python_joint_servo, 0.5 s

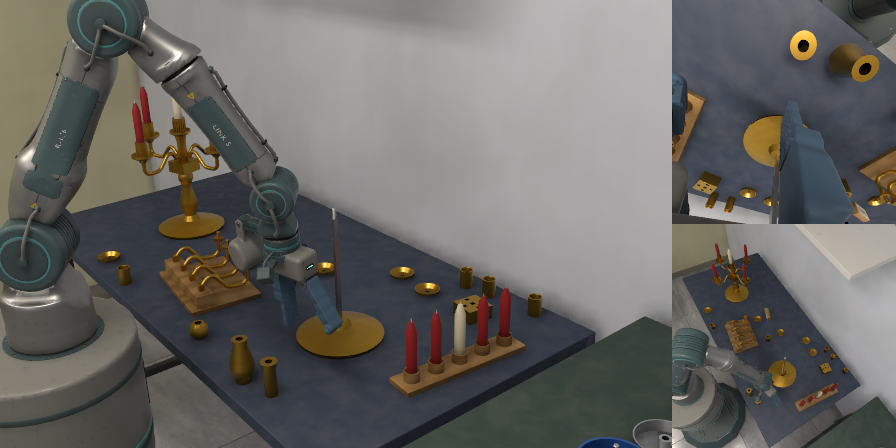R joints 37 21 128 10 28 -56, 381 -241 130, 9 3 -100, -18 98 1, 90. Torso joints 125. Base. Camera -346 -1283 841, 58 72 -39, 77 -64 -5
arm.servo_j([0.647, 0.359, 2.235, 0.167, 0.493, -0.969])
arm.gripper.move(0.090)
torso.move(0.125)
base.move(0.000, 0.000, 0.000)

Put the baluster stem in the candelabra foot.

arm.servo_j([0.833, 0.293, 2.382, 0.630, 0.531, -1.959])
arm.gripper.move(0.050)
